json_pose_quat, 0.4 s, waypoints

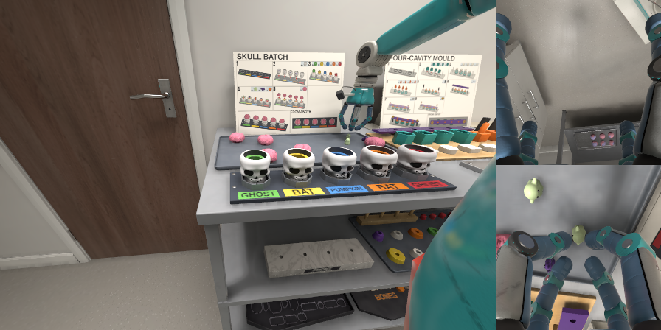R 339 -725 52, 1 1 -100, 36 -93 -1, 21, tips 0 -17 123, 17 0 124, 0 18 124, -17 0 123. L 396 370 265, 0 0 -100, 0 -100 0, 126, tips 0 73 123, 73 0 123, 0 -73 123, -73 0 123. Base. Head -41 29. Camera 145 -60 213, 66 -58 -48, -66 -75 0
{"right": {"position": [0.339, -0.725, 0.052], "rotation": [0.004, -0.983, -0.182, -0.003], "gripper": 0.021, "thumb": [0.000, -0.017, 0.123], "index": [0.017, 0.000, 0.124], "middle": [0.000, 0.018, 0.124], "ring": [-0.017, 0.000, 0.123]}, "left": {"position": [0.396, 0.370, 0.265], "rotation": [0.000, 1.000, 0.001, -0.001], "gripper": 0.126, "thumb": [0.000, 0.073, 0.123], "index": [0.073, 0.000, 0.123], "middle": [0.000, -0.073, 0.123], "ring": [-0.073, 0.000, 0.123]}, "base": [0.000, 0.000, 0.000], "head": [-0.722, 0.498]}

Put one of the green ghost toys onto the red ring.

{"right": {"position": [0.339, -0.726, 0.056]}}
